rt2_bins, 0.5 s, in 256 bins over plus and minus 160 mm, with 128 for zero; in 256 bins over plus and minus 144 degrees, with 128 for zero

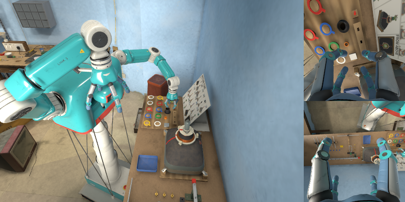R 365 -245 1418, 0 0 -100, 48 88 1, 126, tips 0 -73 123, 72 0 123, 0 72 123, -72 0 123. L 386 403 887, -1 0 -100, 67 74 -1, 50, tips 0 32 123, 31 0 123, 0 -32 123, -31 0 123. Base. Camera 706 -630 1806, -33 70 -63, 91 42 -1

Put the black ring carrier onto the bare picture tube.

0 128 128 128 128 128 128 0 128 128 128 128 128 128 128 128 128 128 128 128 89 185 63 128 128 128 153 128 128 128 128 128 128 128 128 128 128 128 128 128 128 128
